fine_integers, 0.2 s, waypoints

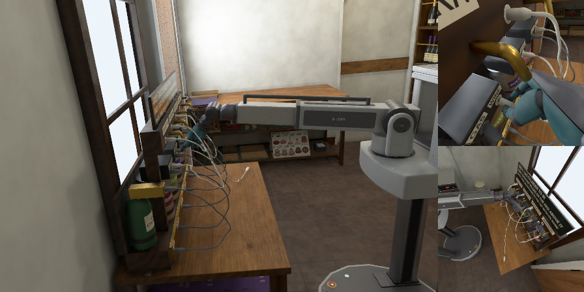R 872 -190 301, 62 35 -70, 15 -93 -33, 0, tips 18 38 121, 16 62 122, 7 33 70, -8 29 64, -17 31 57. Base. Camera 686 1162 798, 2 -94 -34, -100 1 -8
87176,-18983,30136,-25996,-410,-9483,0,1825,3813,12148,1565,6232,12222,671,3272,6996,-775,2866,6428,-1691,3115,5656,0,0,0

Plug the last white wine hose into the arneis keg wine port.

87014,-18848,30305,-25972,-408,-9534,9,1851,3582,12185,1444,6415,12249,669,3275,6959,-872,2866,6426,-1625,3115,5744,12,-8,1
